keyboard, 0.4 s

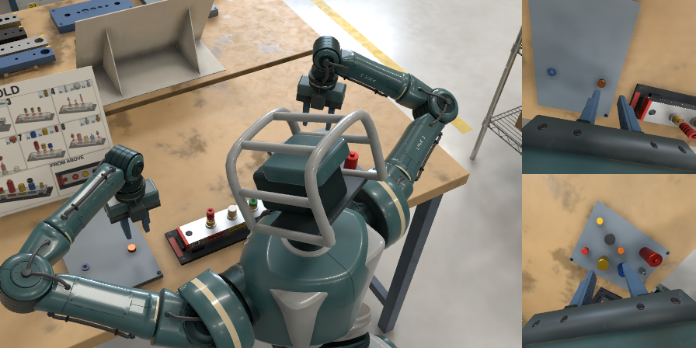R 174 992 1153, 0 100 0, 96 0 -28, 48. L -243 1058 850, 0 100 0, 88 0 48, 32. Base. Camera 1138, 2 72 70, 100 -3 0

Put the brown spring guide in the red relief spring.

L> a15 f32 s5
